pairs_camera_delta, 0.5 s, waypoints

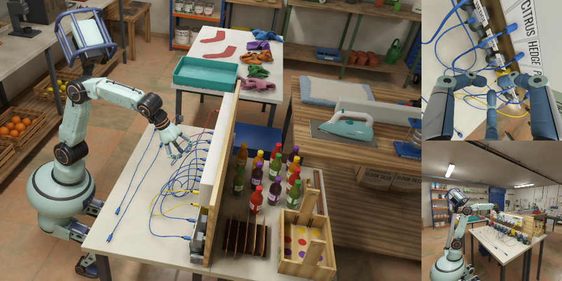R -112 55 1448, 47 75 47, 39 30 -87, 21, tips 0 -18 133, 17 9 133, -16 9 133. Base. Camera 1165, 8 -80 -60

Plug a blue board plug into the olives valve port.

position x=-55 y=-38 z=+122 rotation rx=-0.2 ry=-25.8 rz=-16.2 grip=-1 thumb thumb_x=+0 thumb_y=+0 thumb_z=+0 index index_x=-1 index_y=-1 index_z=-1 middle middle_x=+0 middle_y=+0 middle_z=-1 | base forward=+0 left=+0 turn_left=+0.0
